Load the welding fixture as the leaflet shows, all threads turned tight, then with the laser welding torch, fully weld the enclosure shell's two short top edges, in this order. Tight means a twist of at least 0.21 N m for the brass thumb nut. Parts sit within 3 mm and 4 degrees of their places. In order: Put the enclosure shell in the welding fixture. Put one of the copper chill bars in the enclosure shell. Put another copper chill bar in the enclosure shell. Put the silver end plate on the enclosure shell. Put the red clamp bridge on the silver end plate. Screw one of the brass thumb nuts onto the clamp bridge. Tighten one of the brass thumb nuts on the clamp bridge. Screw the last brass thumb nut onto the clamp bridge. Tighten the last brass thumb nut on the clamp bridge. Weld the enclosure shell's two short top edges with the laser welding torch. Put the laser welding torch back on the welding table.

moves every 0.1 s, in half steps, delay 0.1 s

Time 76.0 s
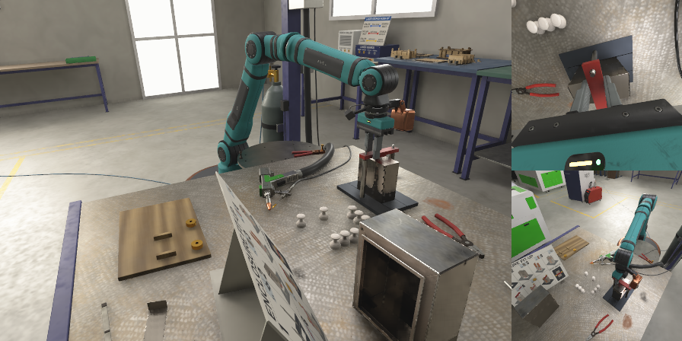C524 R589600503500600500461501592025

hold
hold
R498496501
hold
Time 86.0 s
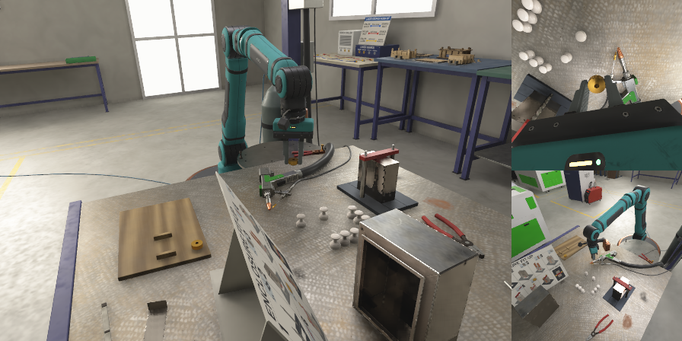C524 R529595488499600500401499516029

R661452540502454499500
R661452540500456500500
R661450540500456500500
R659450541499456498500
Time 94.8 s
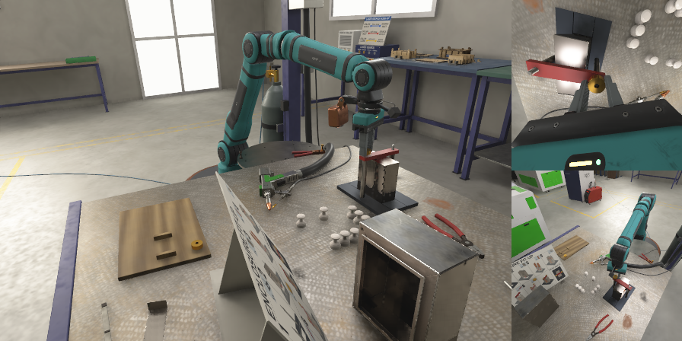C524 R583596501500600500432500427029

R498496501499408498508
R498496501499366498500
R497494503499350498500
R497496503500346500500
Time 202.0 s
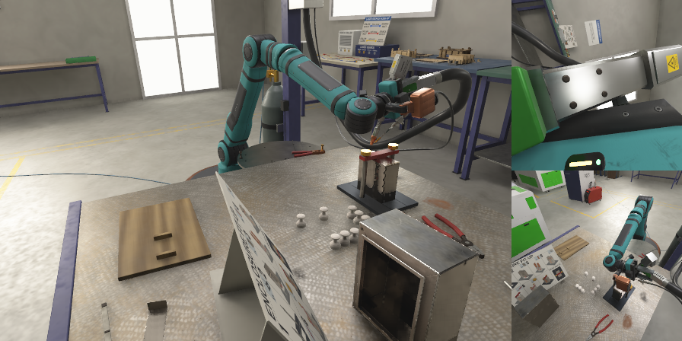C524 R625550522586475545474403494038

R453504484
R456502484
R462504487
R474502490
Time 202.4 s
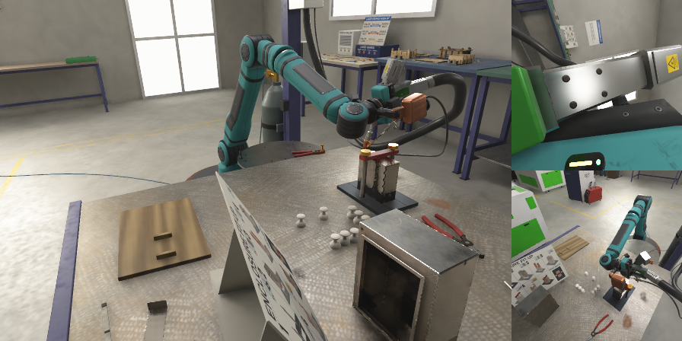C524 R618552519586475545475403494038

hold
hold
hold
hold
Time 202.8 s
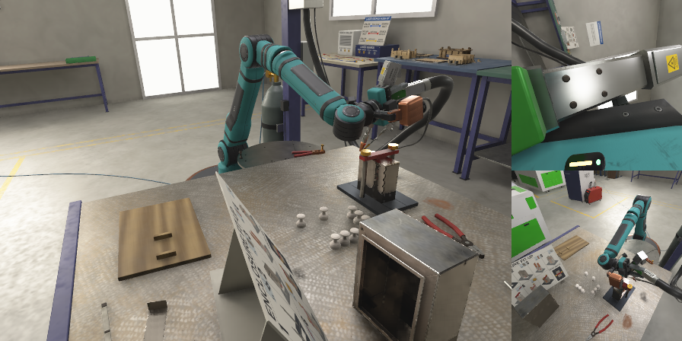C524 R616553518585475546475403494038

hold
hold
hold
hold
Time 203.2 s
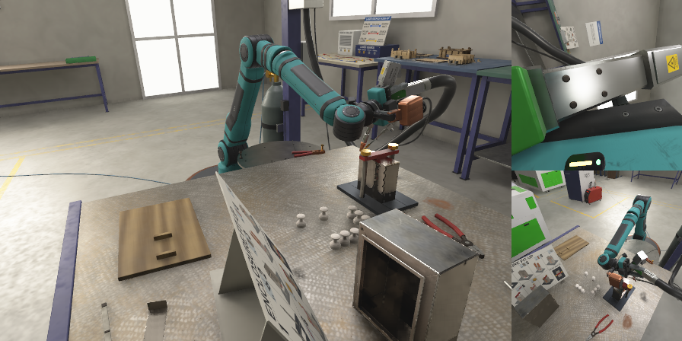C524 R616553518585475546475403494038

hold
hold
hold
hold
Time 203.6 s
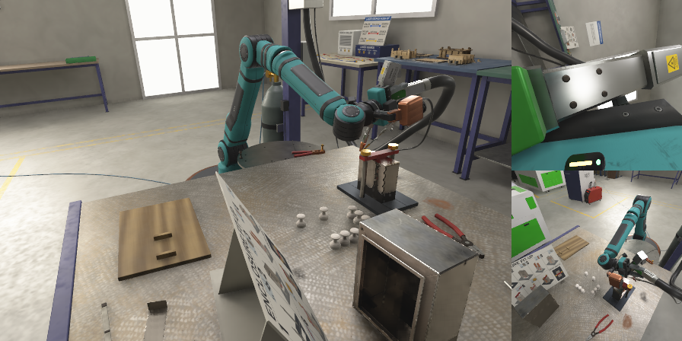C524 R616553518585475546475403494038

hold
hold
hold
hold
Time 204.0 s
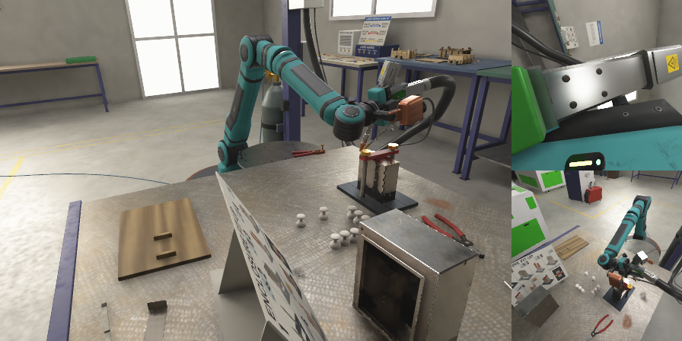C524 R616553518585475546475403494038

hold
hold
hold
hold
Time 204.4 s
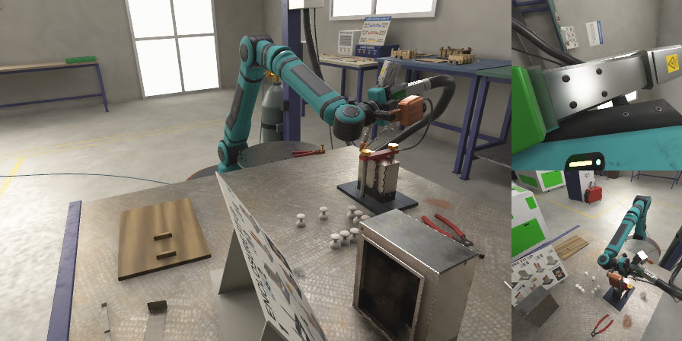C524 R616553518585475546475403494038

hold
hold
hold
hold
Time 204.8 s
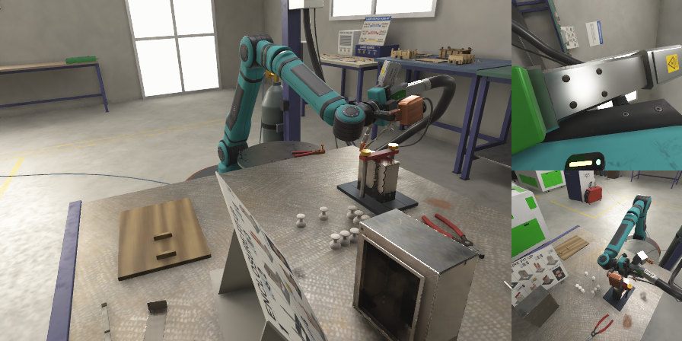C524 R616553518585475546475403494038

hold
hold
hold
hold
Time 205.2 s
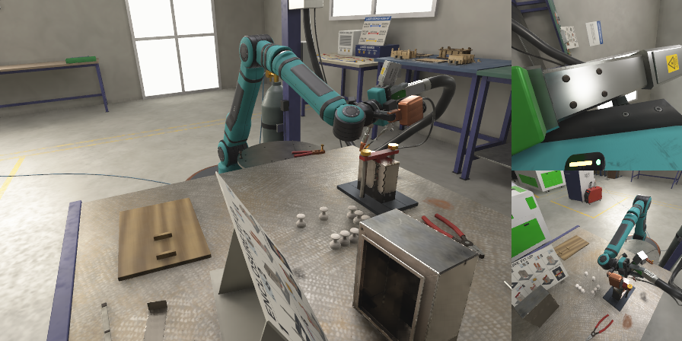C524 R616553518585475546475403494038

hold
hold
hold
hold
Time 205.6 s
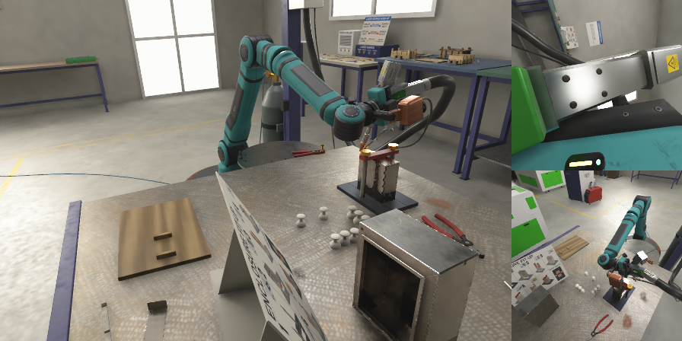C524 R616553518585475546475403494038

hold
hold
hold
hold
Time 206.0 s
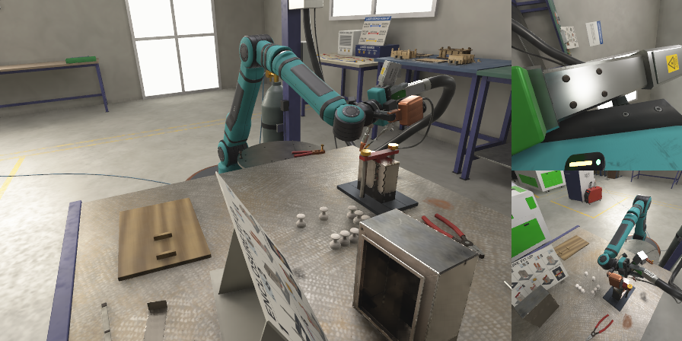C524 R616553518585475546475403494038

hold
hold
hold
hold
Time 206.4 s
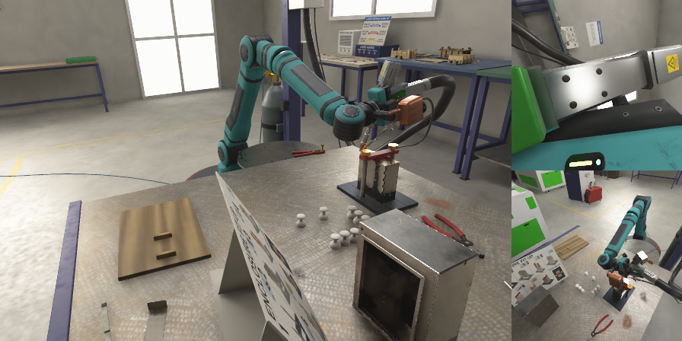C524 R616553518585475546475403494038

hold
hold
hold
hold
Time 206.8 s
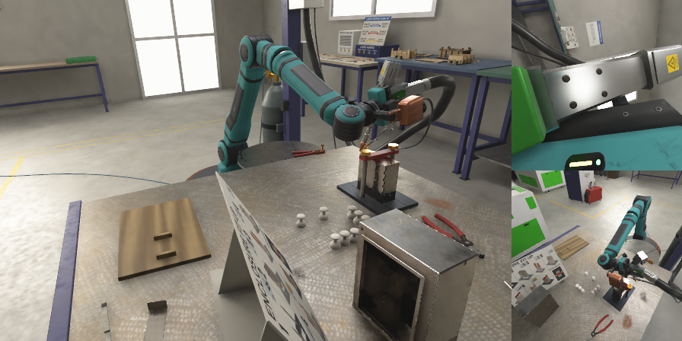C524 R616553518585475546475403494038

hold
hold
hold
hold
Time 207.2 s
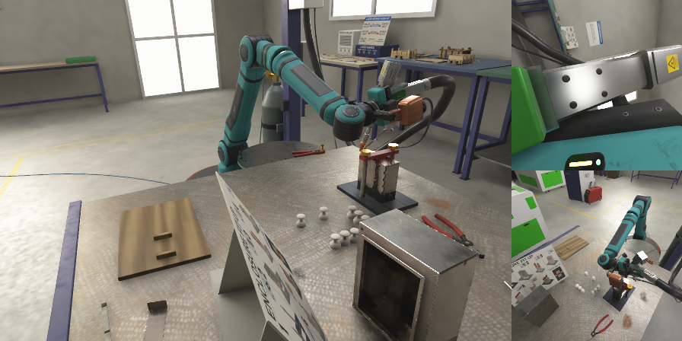C524 R616553518585475546475403494038

hold
hold
hold
R496490498
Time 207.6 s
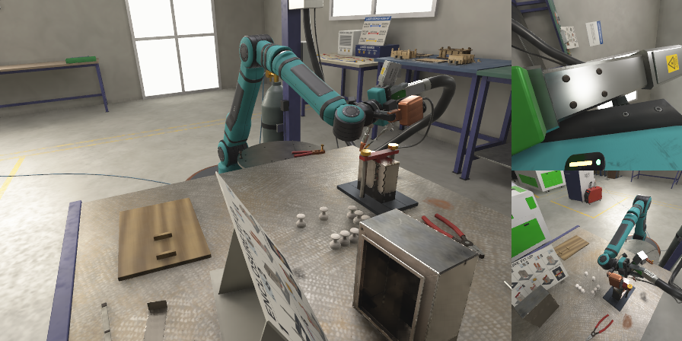C524 R616553518585475546475403494038

R495490494
hold
hold
hold
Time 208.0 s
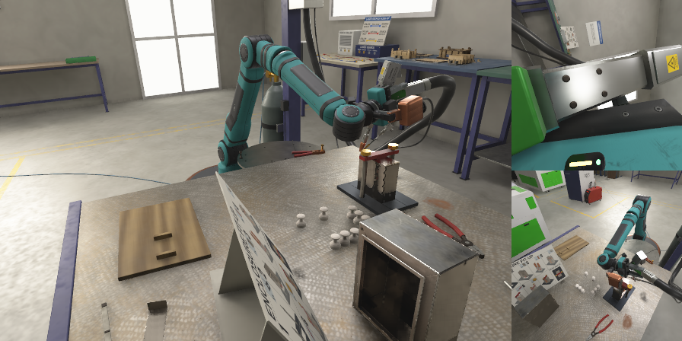C524 R616553517585475546475403494038

hold
hold
hold
R497490500
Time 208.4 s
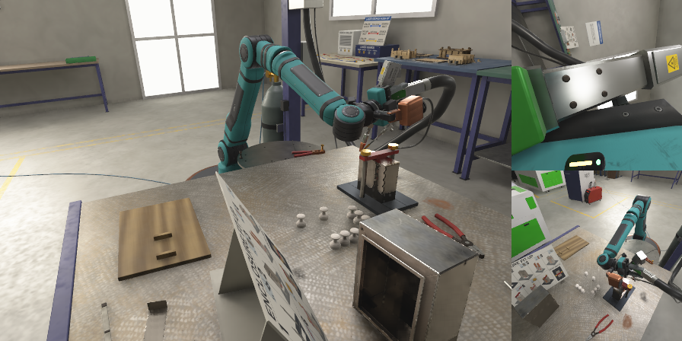C524 R616553517585475546475403494038

R496488501
hold
hold
hold
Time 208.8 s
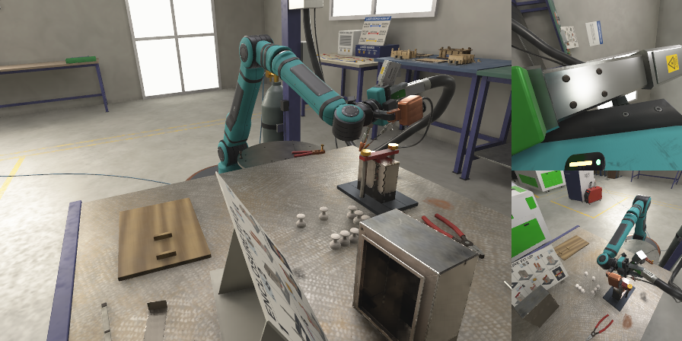C524 R615553517585475546475403494038

hold
hold
R500496500
R502500499
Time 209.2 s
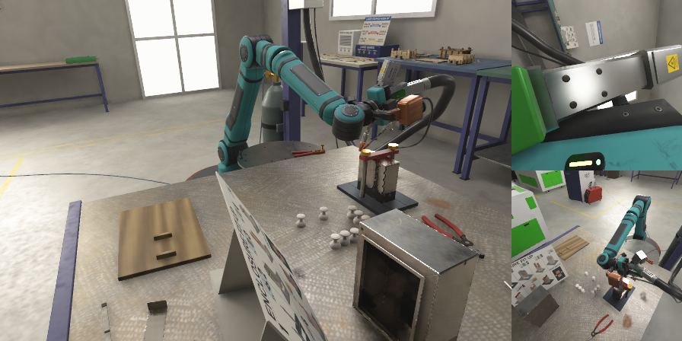C524 R615553517585475546475403494038

R502502499
R500502500
R501498502
R503496503
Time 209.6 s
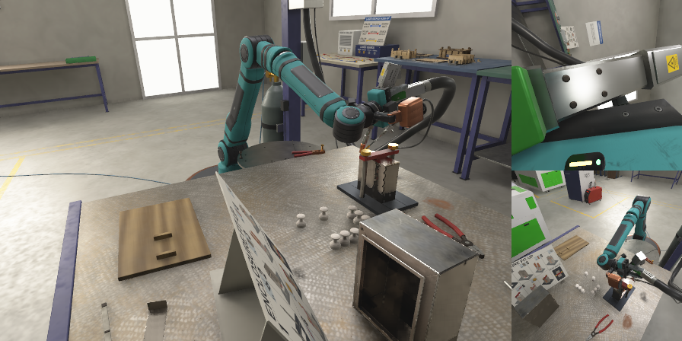C524 R616554517585475546475403494038

R503494503
R503492503
R503492503505504493500
R505492503
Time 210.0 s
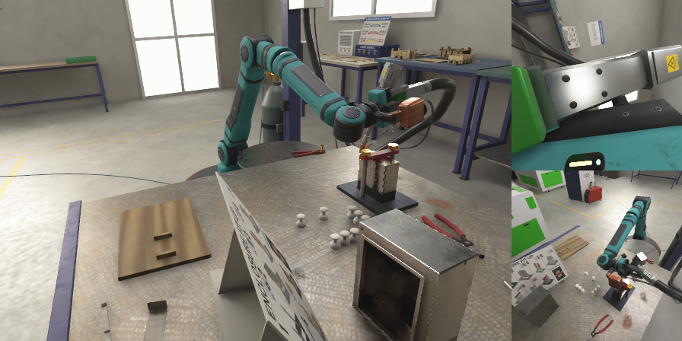C524 R616555517586476546476403495038

R505492503
R505492503
hold
R503492503
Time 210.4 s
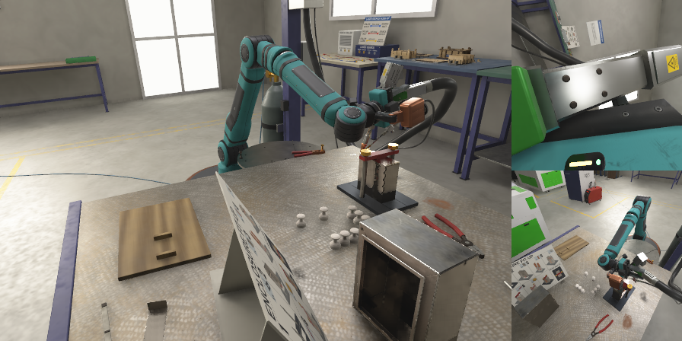C524 R617555517586476545476403494038

R503492503
R505492503
R505492503
R505492503
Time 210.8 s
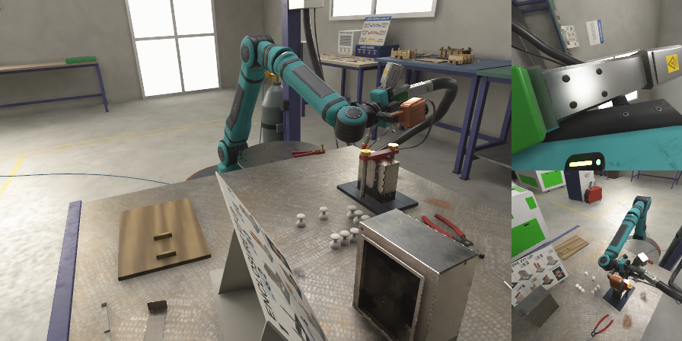C524 R618555518586475545475403494038

hold
R503490503
R504490505
R505490503
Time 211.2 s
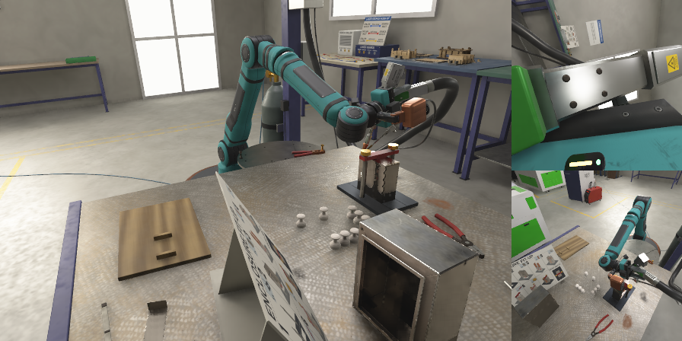C524 R619555518586475545475403494038

R505492503
R505492503
hold
R504490505
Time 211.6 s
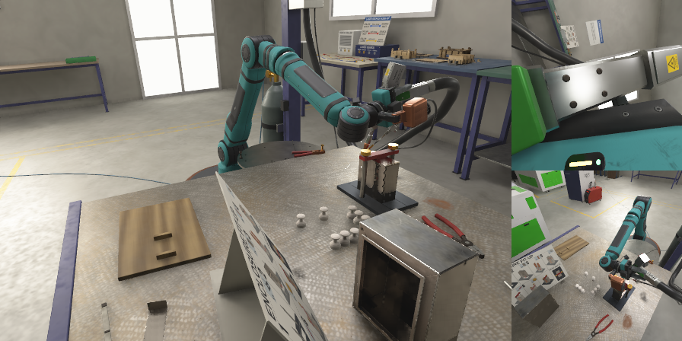C524 R620555519586475545475403494038

R504492505
R505492503
R505492503
hold
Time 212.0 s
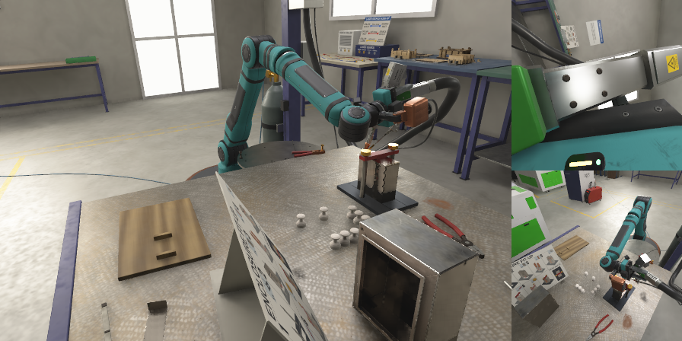C524 R621555519586475545475403494038

R504490505
R504490505
R505490503
R505492503
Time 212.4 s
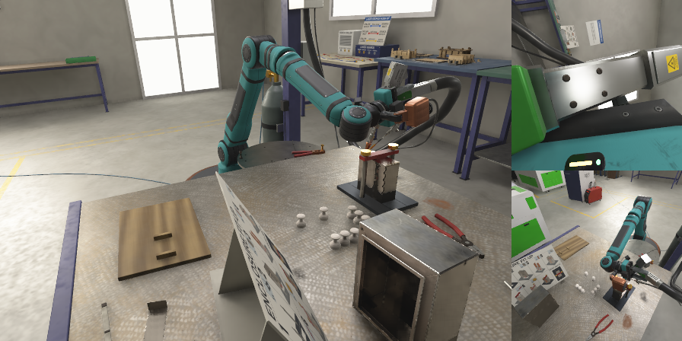C524 R622555519586475545475403494038

hold
R503492503
R503490503
R505490503
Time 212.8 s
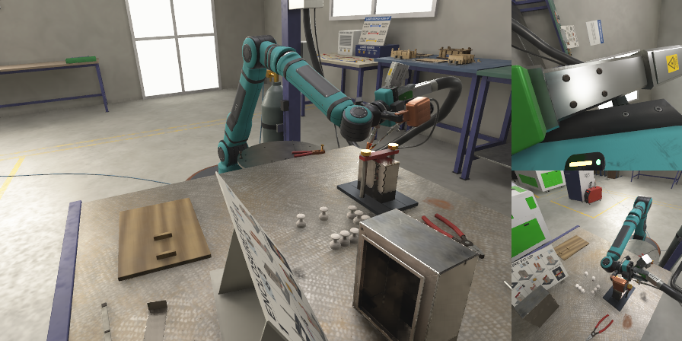C524 R622555520586475545475403494038

hold
R505492503
hold
R503492503
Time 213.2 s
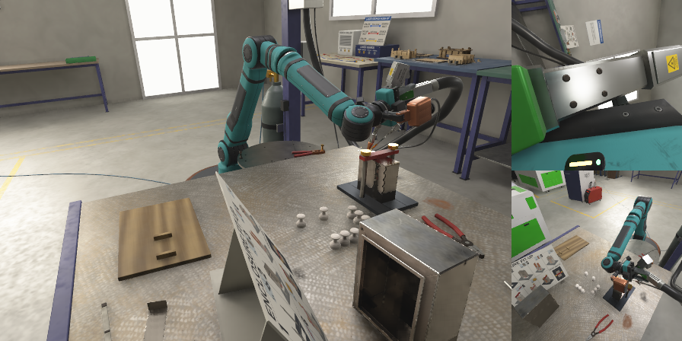C524 R623555520586475545475403494038

R504492502
R505490503
R505490503
R504490505
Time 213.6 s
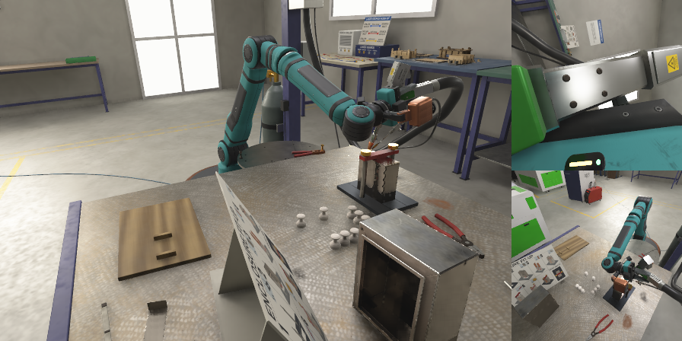C524 R624555520586475545475403494038

R503492503
R503492503
R505492503
hold
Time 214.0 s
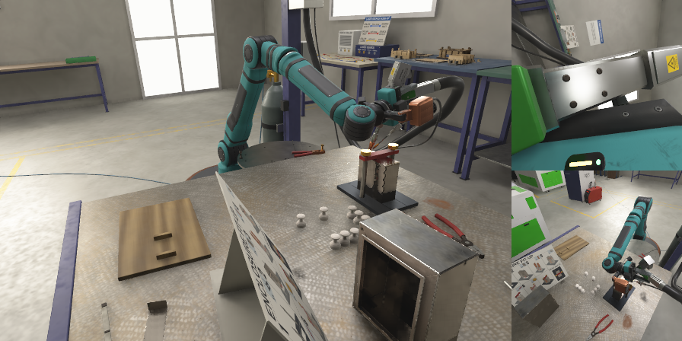C524 R625555521586475545475403494038

R505490503
R505490503
hold
R504492505
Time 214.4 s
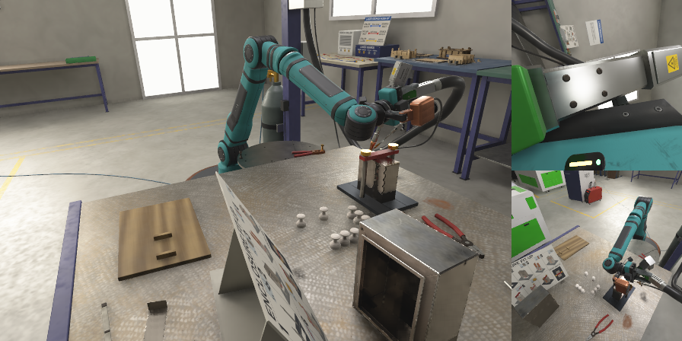C524 R626555521586475545475403494038

R504492505
R504492505
R505492503
hold
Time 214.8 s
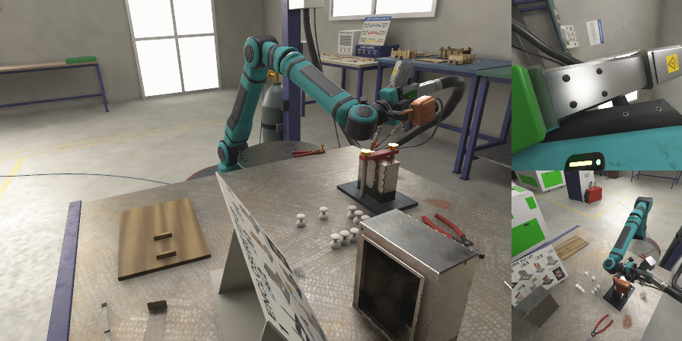C524 R627555522586475545475403494038

R504492502
R504492502
R503488503
R500486503
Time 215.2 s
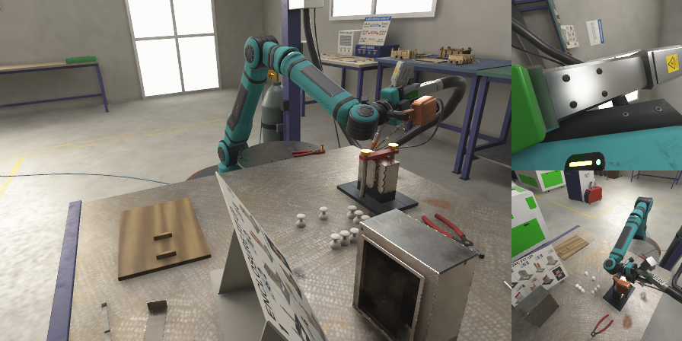C524 R627555522586475545475403494038

R497488503
R496494501
hold
hold
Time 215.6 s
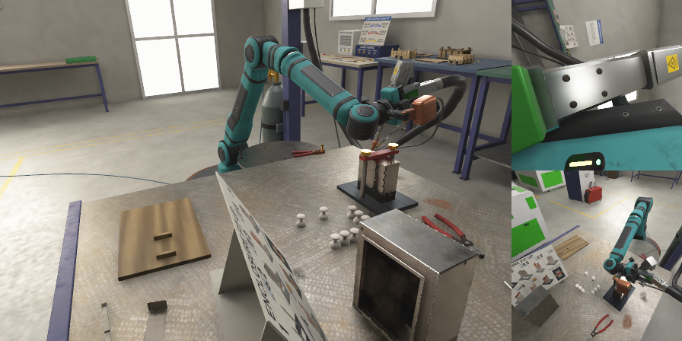C524 R627555522586475545475403494038

hold
R497490500
R497476500
R497462500
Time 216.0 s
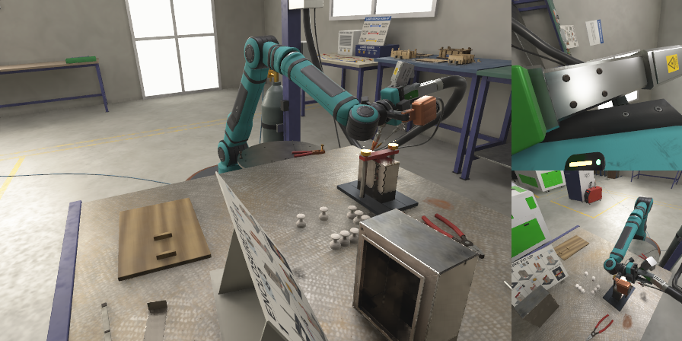C524 R627555522586475545475403494038

R497460503
hold
R498482501
hold
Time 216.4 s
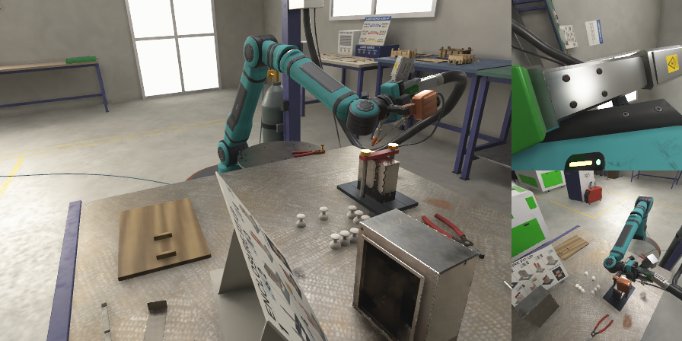C524 R627551522586475545475403494038

hold
hold
hold
hold
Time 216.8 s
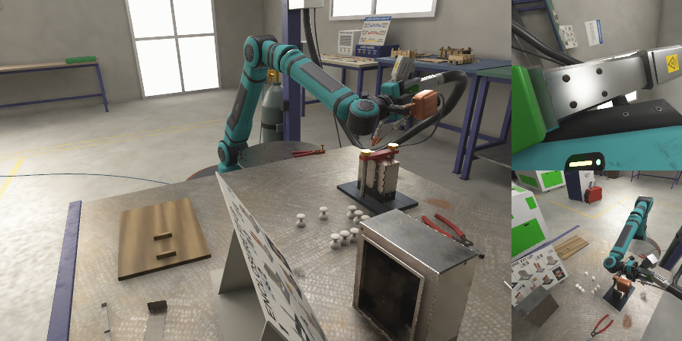C524 R627550522586475545475403494038

hold
hold
hold
R491492502500500497500
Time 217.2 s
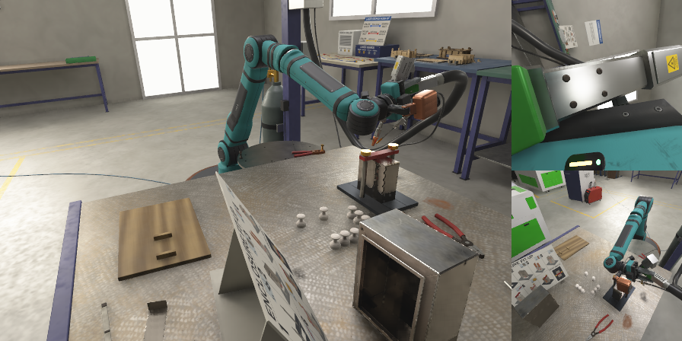C524 R627550522586475545475403494038

R482494499
R471496495499500498500
R464498490500500497500
R460500486
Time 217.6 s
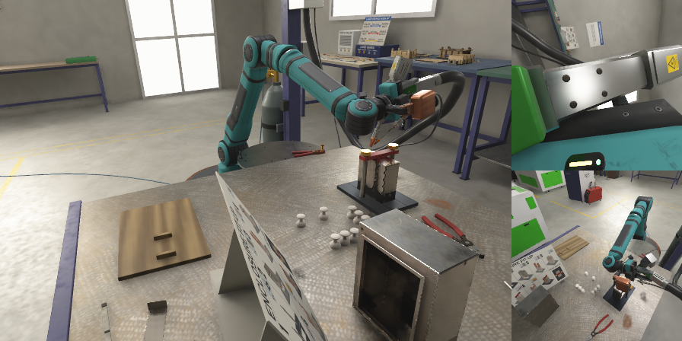C524 R625551522585476547475403495038

R459502484
R460502486
R464502488
hold
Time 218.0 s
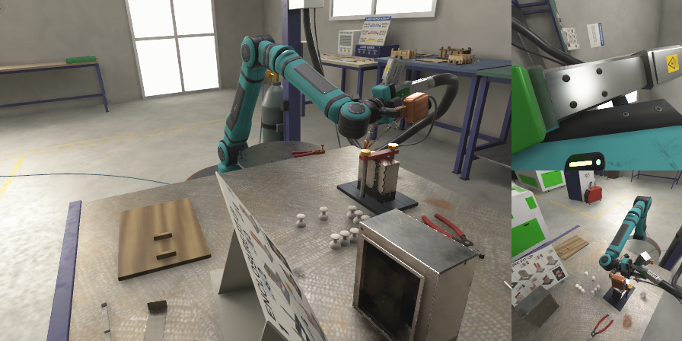C524 R619552519585476547475403496038

R486496496
hold
hold
hold
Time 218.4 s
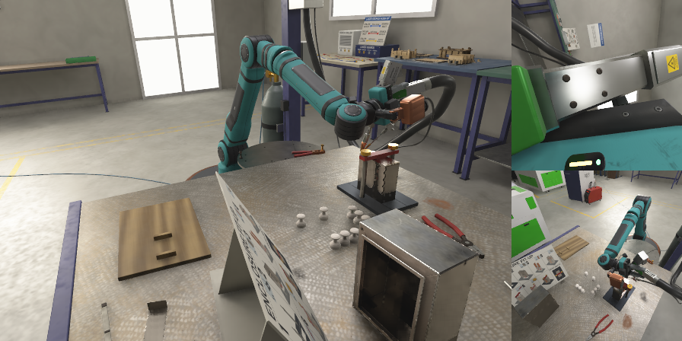C524 R617553518585476547475403496038

hold
hold
hold
hold
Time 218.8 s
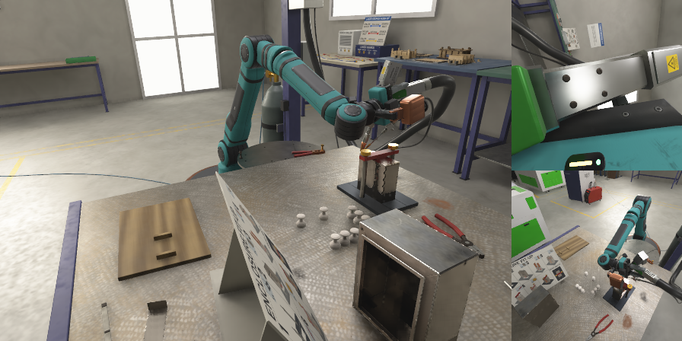C524 R617553518585476547475403496038

hold
hold
hold
hold
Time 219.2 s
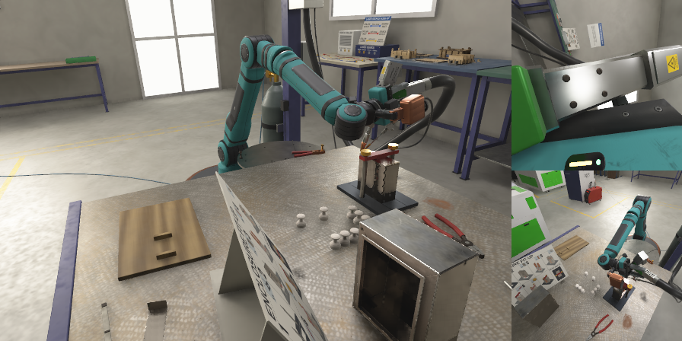C524 R617553518585476547475403496038

R497494500
R497496500
R497500500
R497500500
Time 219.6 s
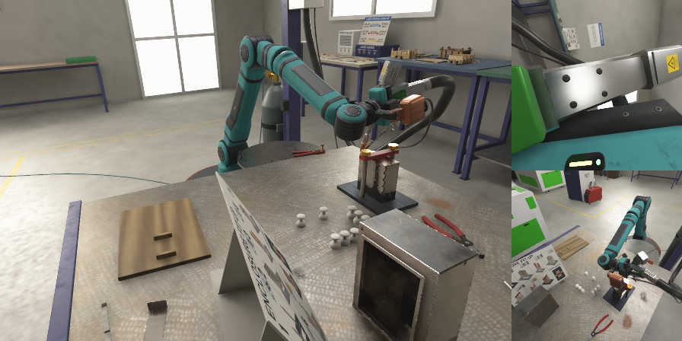C524 R617554518585476547475403496038

R501498502
hold
R504494502
R505494503
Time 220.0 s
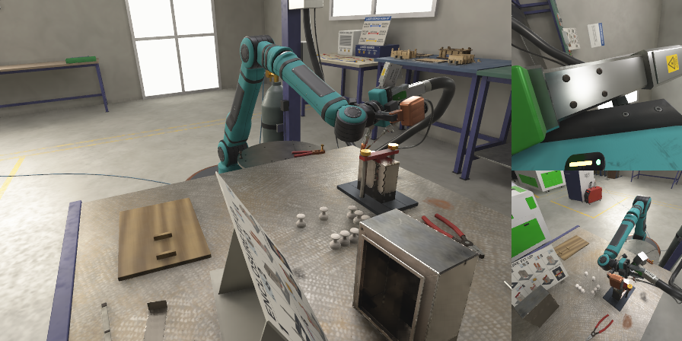C524 R617555518585476547476403496038

R505492503
hold
R504490505
R503492503
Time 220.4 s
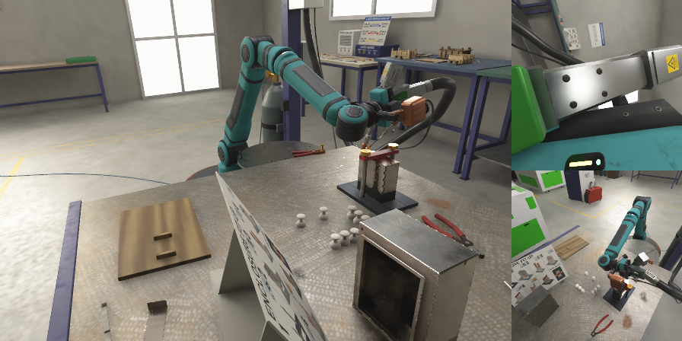C524 R618555519585477547476403496038

R505492503
R505492503
R505492503
R505492503
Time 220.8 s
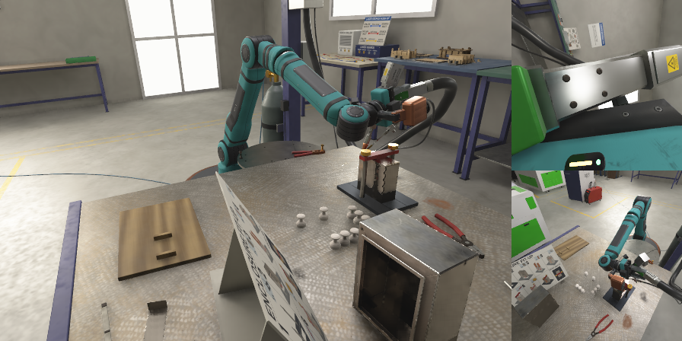C524 R619555519585477547476403496038

hold
R505490503
hold
R505490503
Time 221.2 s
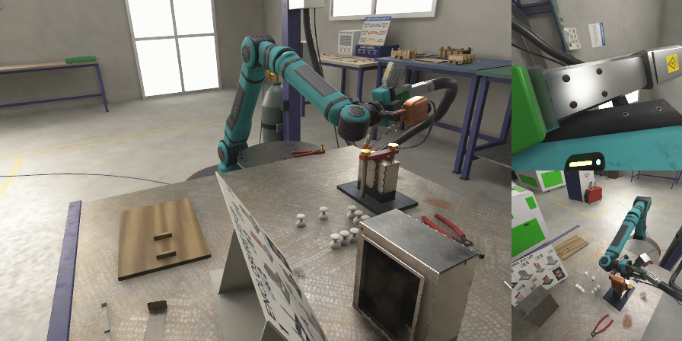C524 R620555519585477547476403496038

R504492505
R504492505
R504492505
R505492503
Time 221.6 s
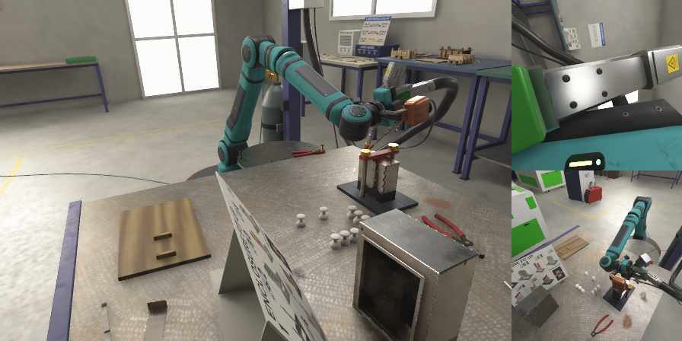C524 R620555520585477548476403496038

R505492503
R505492503
R505490503
hold
